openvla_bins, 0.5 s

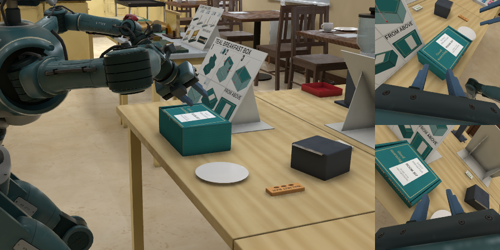R 25 -78 1409, 57 42 70, 80 -46 -38, 40. L -80 -171 1692, 56 78 -27, -67 24 -71, 40. Base. Camera 543, 0 -95 -31

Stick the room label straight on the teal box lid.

128 128 128 128 128 128 93 126 125 132 127 126 128 93 128 128 128
